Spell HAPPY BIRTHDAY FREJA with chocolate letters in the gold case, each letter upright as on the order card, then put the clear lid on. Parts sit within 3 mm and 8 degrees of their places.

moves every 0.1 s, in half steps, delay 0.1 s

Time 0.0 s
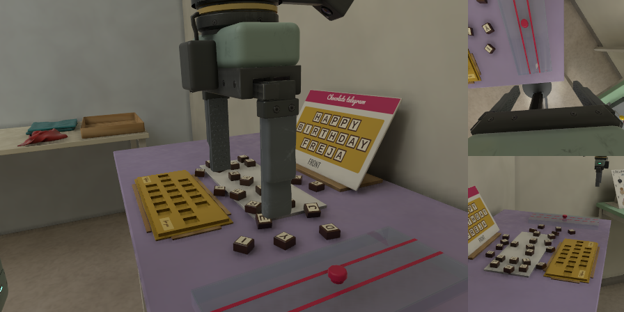C515 R499525323500600500537500407110e414435334

hold
R499496516
R499490542
R498484575
R497478603
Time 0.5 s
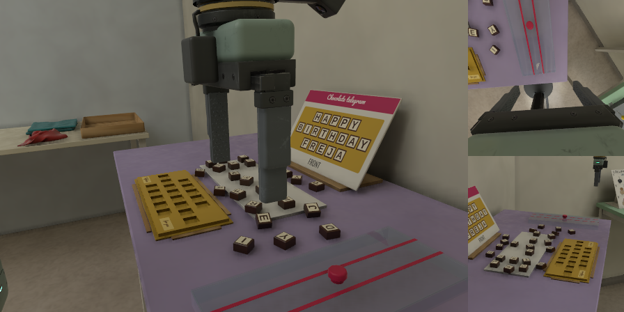C515 R498523332500600500537500407110e413435335

R498474621
R498474623
R496474623
R496474623
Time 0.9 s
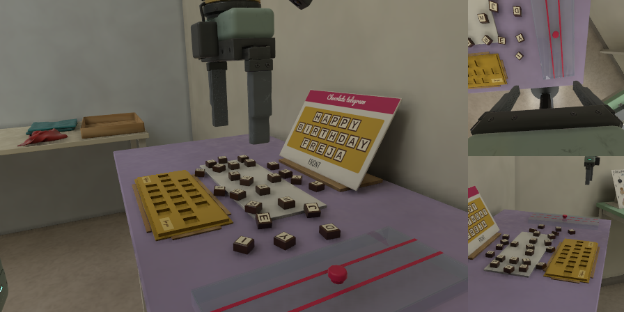C515 R498517359500600500537500407110e412435340

R498474623
R498474623500502500500
R498474623
R498474623
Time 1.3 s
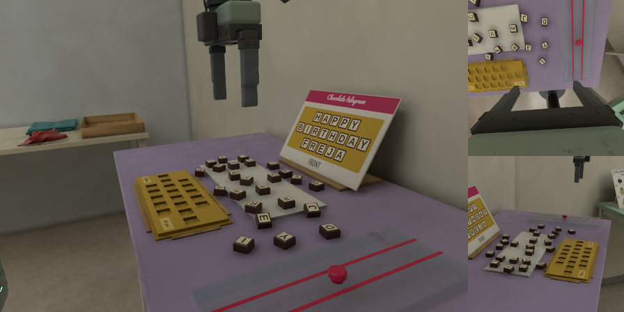C515 R497511386500600499536499407110e416438349

R498474621e518526564
R496474621
R496474623
R498474621
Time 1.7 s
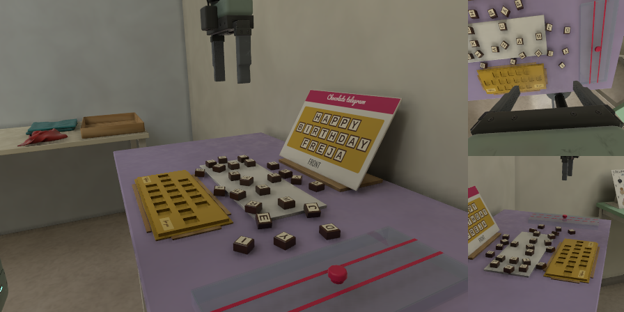C515 R497505414500600499536499407110e421445364

R498480607
R499484581
R500490547
R499496518502500500500
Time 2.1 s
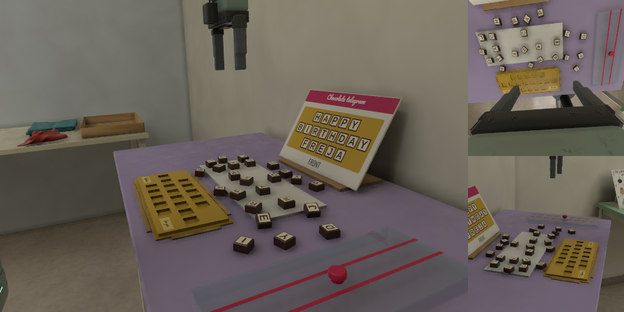C515 R496501432500600499536499407110e427453375

hold
hold
R502504500500500500460
R505522509500494500460
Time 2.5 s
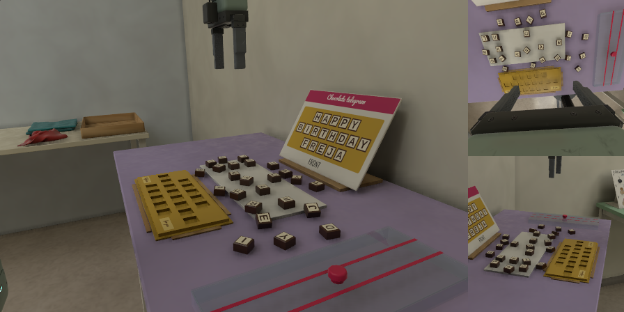C515 R496502432500600500536500407080e427454375

R507544519500486500460
R511572532500476500466
R512594540500470500500
R513602543500468500500
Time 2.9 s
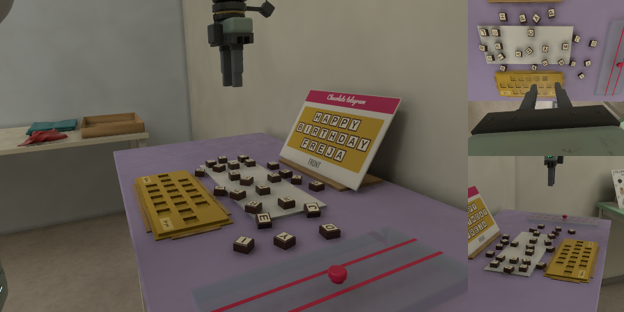C515 R498516439500600500551500414036e430458379

R513602543500468500500
R513602545502468498500
R512602547502468498500
R513600543500468500500e524560538
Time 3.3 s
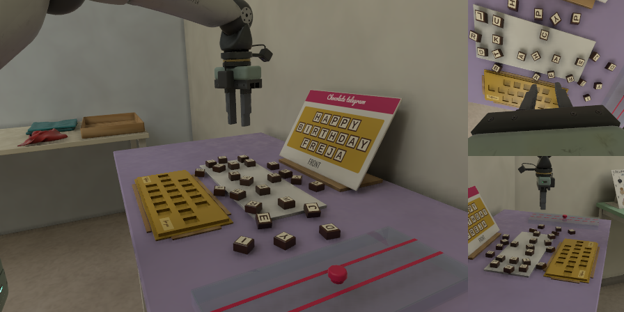C515 R501539448500600500570500429036e436469387

R515602543500468500500
R513602545502468500500
R513596541502470500500
R511578534500476498500
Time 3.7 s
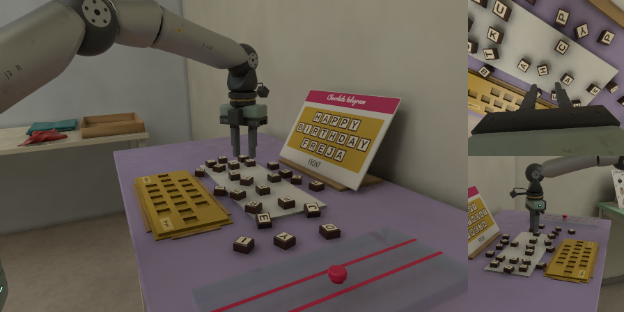C515 R504561458499600500585501448036e442485394

R506556525500482498500
R504528513
R504510503
R500500500
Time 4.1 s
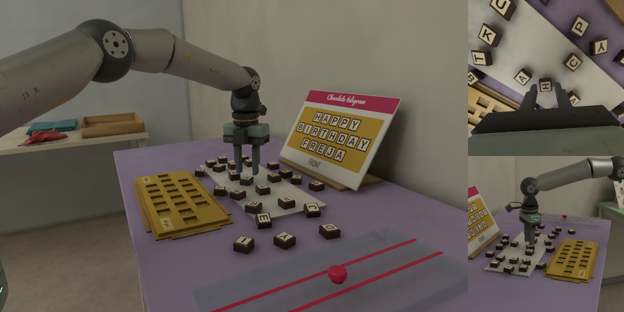C515 R505569461500600500589500455036e444491397

hold
hold
R496504497
R495510495
R496516497
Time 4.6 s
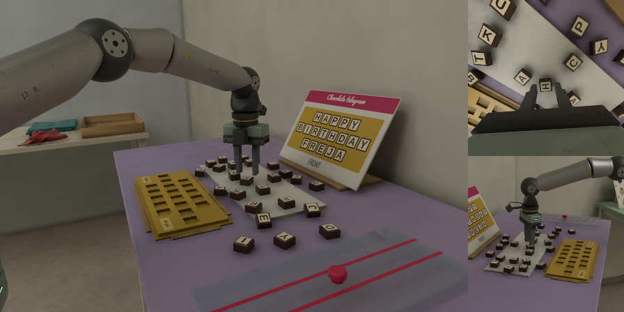C515 R505569461500600500589500455036e444490397

R500518500
R500518500
R500514500
hold
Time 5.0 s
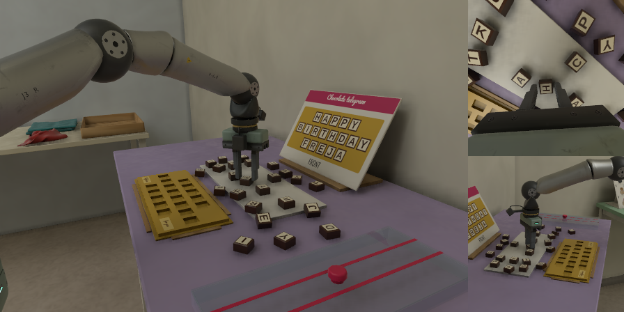C515 R505573461500600500589500455036e444492397

R500502500
hold
hold
R500500500500500500488
hold
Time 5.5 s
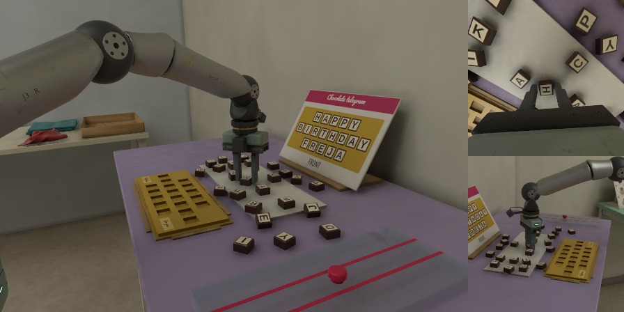C515 R504574461500600500589500455036e444492397

hold
hold
R500496500
R500476500
R496458501500498500500
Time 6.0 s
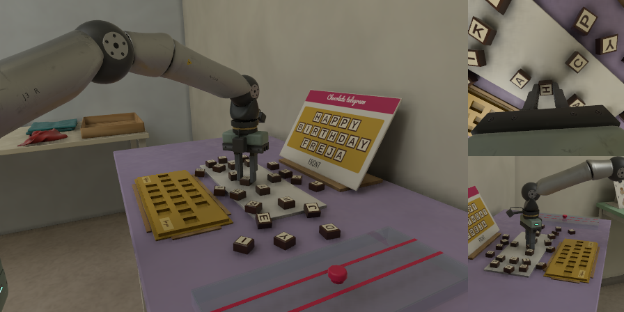C515 R504573461500600500589500455027e444491397

R479458505500488500500
R458468511500476500500
R430478517500462500500
R412486520500450500500
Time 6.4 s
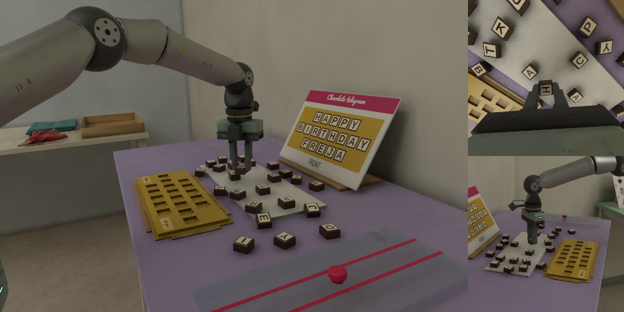C515 R498565462500600500594500467027e439483396

R403492522500446500500
R403498522498446502500
R403506522498444502500e455474505
R407510521500446500500
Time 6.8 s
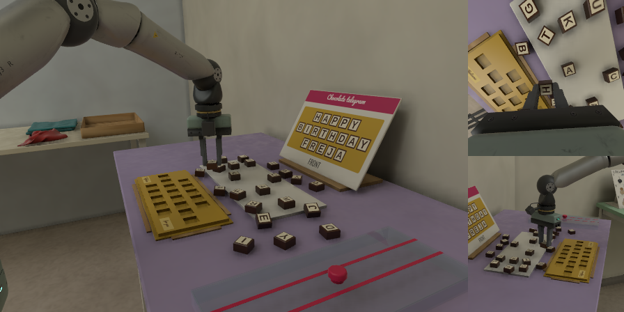C515 R477564467500600500600500508027e428474396

R422518515500458500500
R447522512500470500500
R472516508500484502500
hold
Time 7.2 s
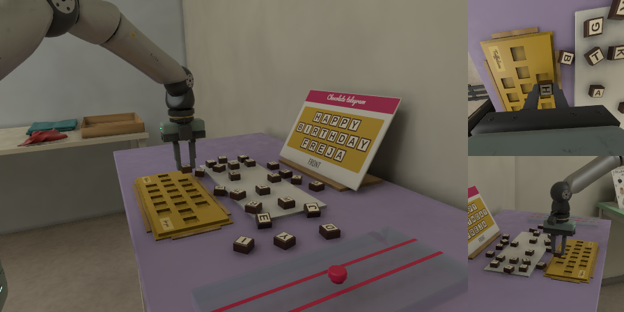C515 R462567471500600500593500536027e424472397

R500500500
hold
R500504500
R500518500
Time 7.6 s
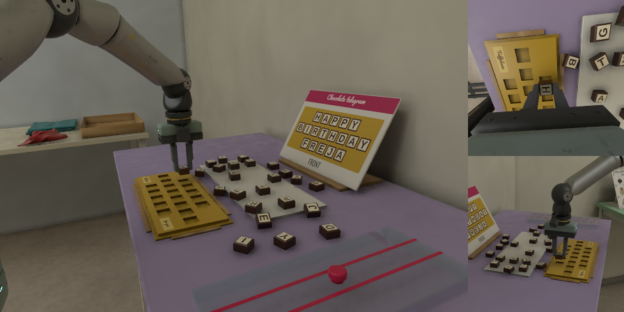C515 R461568471499600500593501537027e424473397

R498530500
R498532500
R500524498502500498500
R500514500
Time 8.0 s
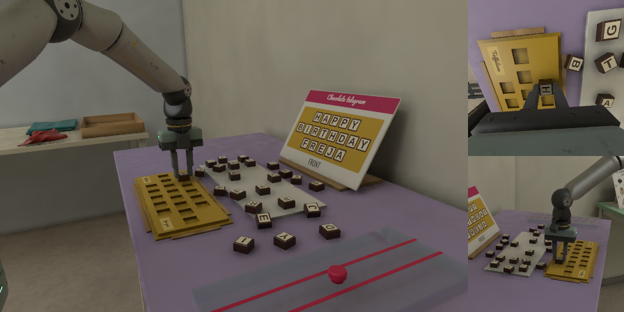C515 R461574471500600500593501537027e425475398

R500504500
hold
hold
R500500500500500500510
R500500500500500500509
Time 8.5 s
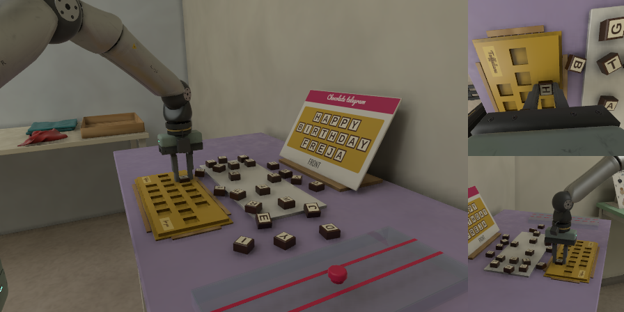C515 R461575471500600501593500537027e425475398

hold
hold
R500490500
R500472500
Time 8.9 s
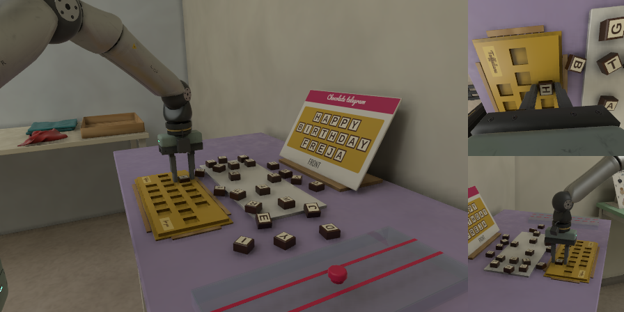C515 R461573471500600501593500537036e425474398

R512460500500502500500
R534464502500504500500
R562474502500506500500
R587484502500508500500
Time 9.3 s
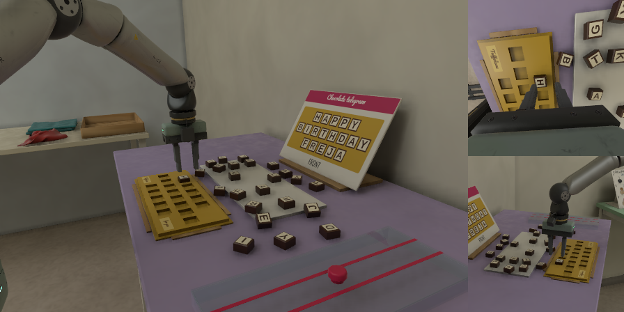C515 R469566471500600501594500534036e427475397

R601492503500510500500
R607500504500512500500
R595510502500510500500
R573520502500506500500
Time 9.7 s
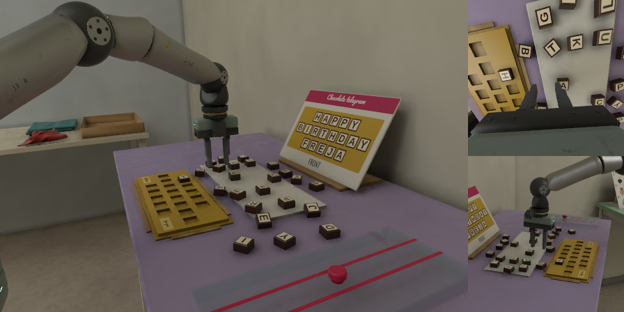C515 R491566471500600500596500527036e440488399

R544520501500504500500
hold
R502502500
hold
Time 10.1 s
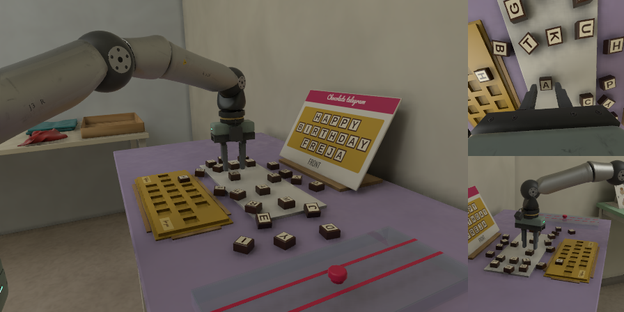C515 R496569471500600500597500525036e443495399

hold
R500512500
R500522500
R502524500
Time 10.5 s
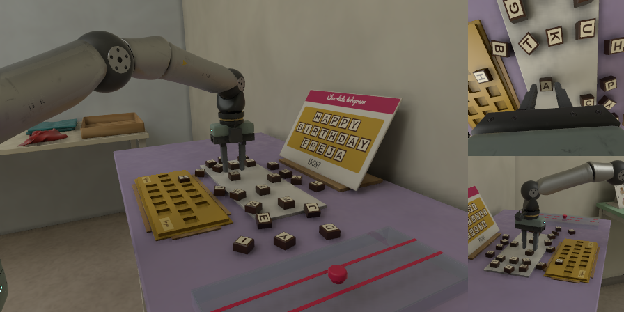C515 R496571471500600500597500525036e443496400

R500518500
R500510500
hold
hold
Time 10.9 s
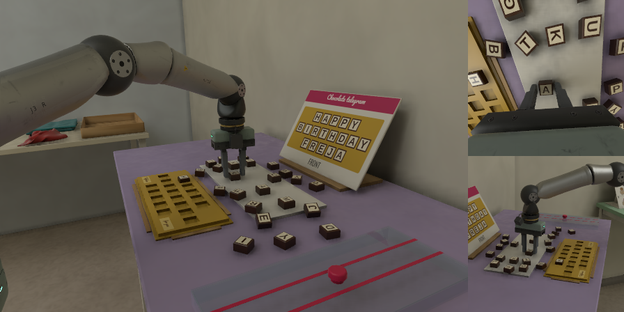C515 R496574471500600500597500525036e444497400

R500500500500502500488
hold
hold
hold
R500496500
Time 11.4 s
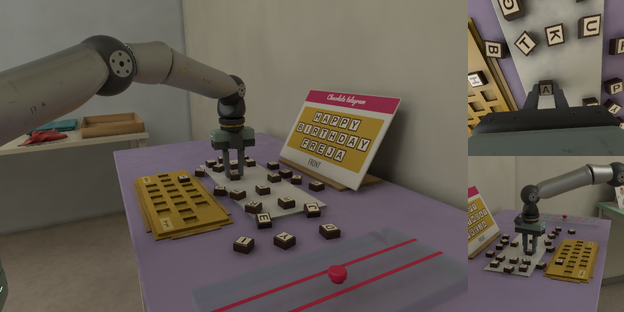C515 R496574471500600500597500524027e444497400

R500478500500500500496
R498460500500502500500
R488460496500516500500
R475470492500532500500
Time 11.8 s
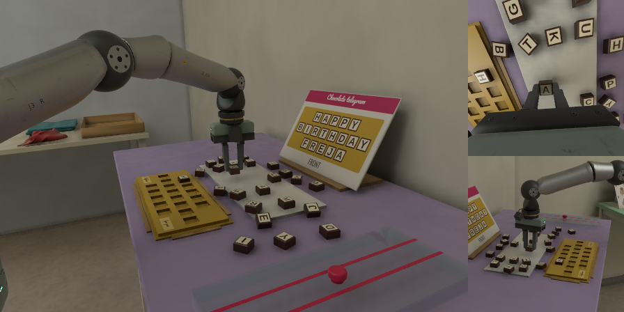C515 R495567471500600500598500519027e442493399

R460478485500552500500
R449484479500568500500e450434496
R445490479498574500500
R444496481498574500500
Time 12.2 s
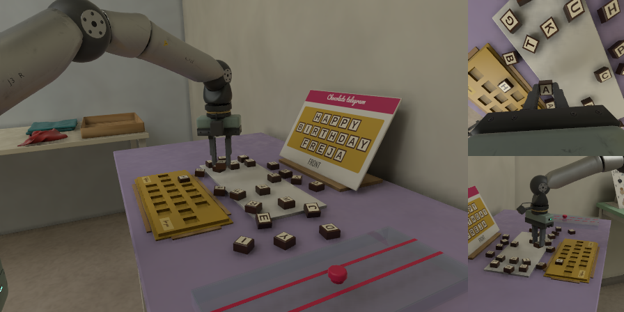C515 R485564467500600500596500472027e432480398

R445500479500574500500
R445502479500574500500
R444506481500576500500
R446512481500572500500
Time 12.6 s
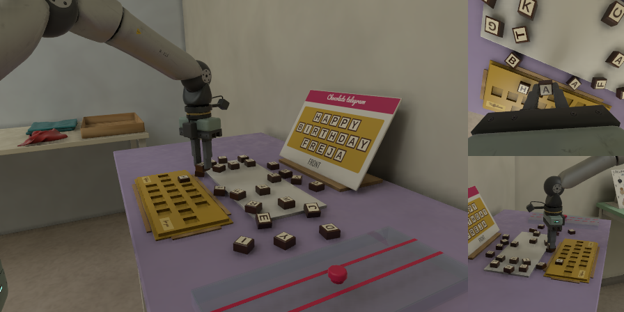C515 R473564463501600500565500424027e421471397

R456516485500558500500
R469520489500542502500
R485514493500524502500
hold
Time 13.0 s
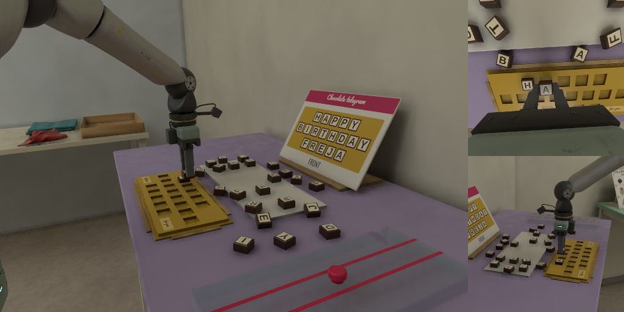C515 R466568460500600500537500407027e416468397

hold
hold
R500516502500498500500
R500530502
R500532500
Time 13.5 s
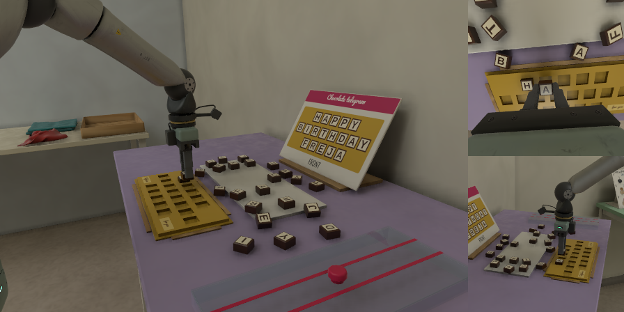C515 R465570460500600500537500407027e416470398

R500526500
R500514500
R500504500
hold
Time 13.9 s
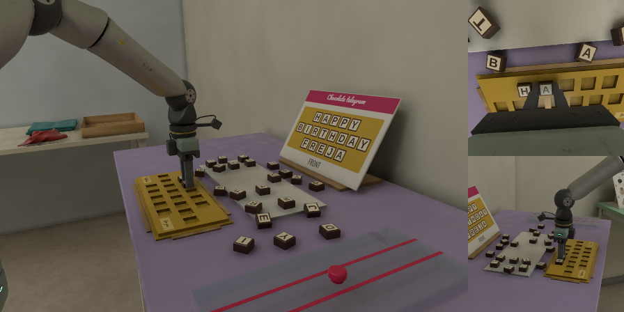C515 R465575460500600500537500407027e417471399

hold
R500500500500500500510
R500500500500500500509
R500496500
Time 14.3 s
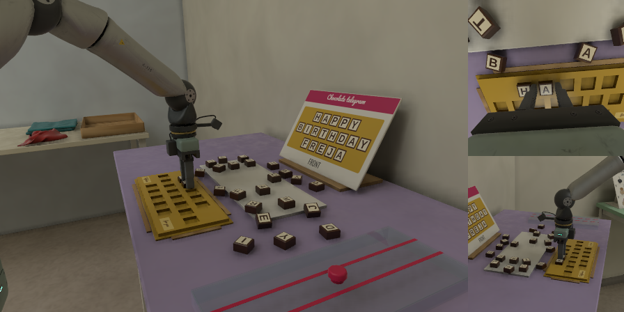C515 R465575460500600500537500407036e417471399

R500480500
R504464503500500498500
R525464506503498494500
R555474513506496491500e512508502
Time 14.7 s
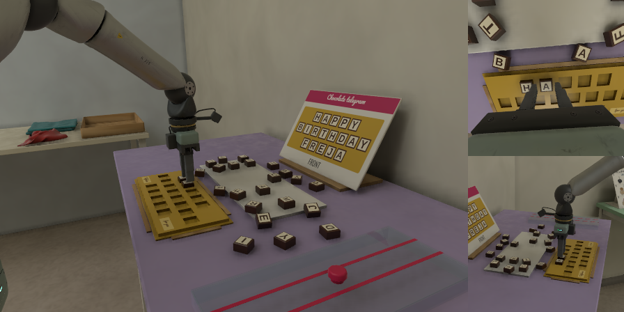C515 R468569461502600501538500407036e416469397

R590482521508494487500e527524509
R611486529509492481500
R623488531512492480500
R622492533512490480500
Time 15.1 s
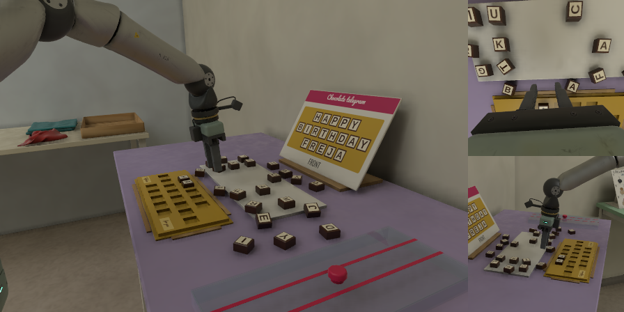C515 R490565467514599508543501410036e425476399

R624496533512490478500
R624500533512492478500
R625504531512492478500
R621508530510492477500
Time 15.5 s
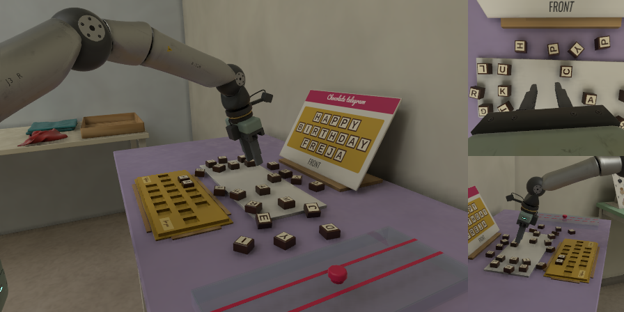C515 R518565473529594517549501413036e439491400

R597514526509494481500
R568518519506496487500
R537512510503496492500
R513506504503498496500
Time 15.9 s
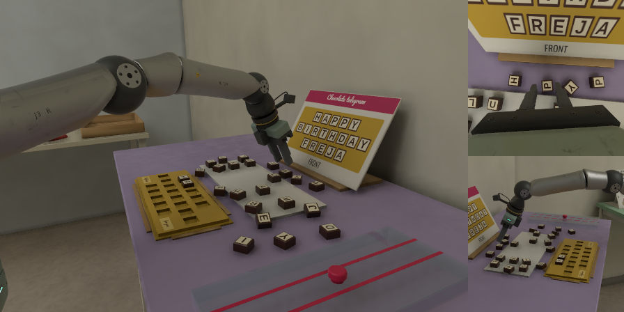C515 R534568477537590522552499415036e449507400

hold
hold
R500516500
R500532500
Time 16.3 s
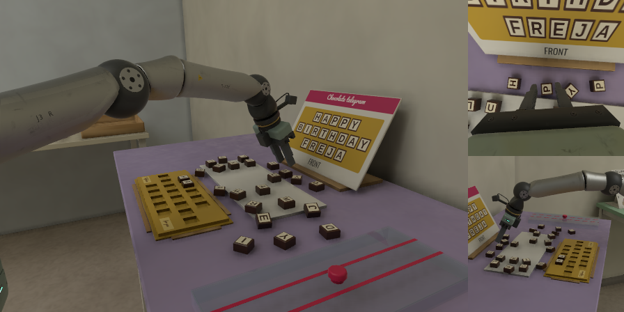C515 R534569477538590523552500415036e449507400

R502536500
R502526500
R500512500
hold
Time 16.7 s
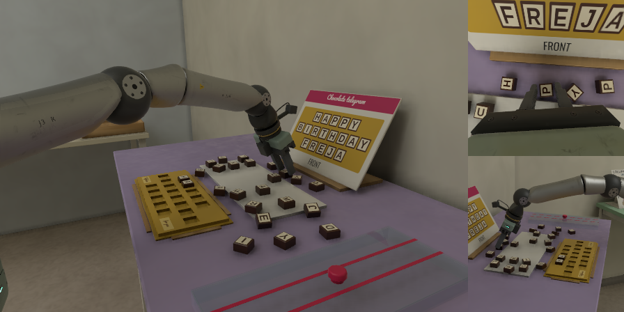C515 R534575478538590523552500415036e449510400

R500500500
hold
R500500500500500500488
hold
hold
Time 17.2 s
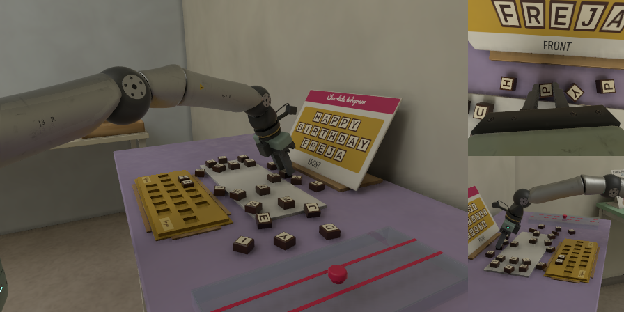C515 R534575478538590523552500415027e449510400

hold
R500496500500500500497
R500470500500500500497
R496446497500502500497
R479448490501516506497
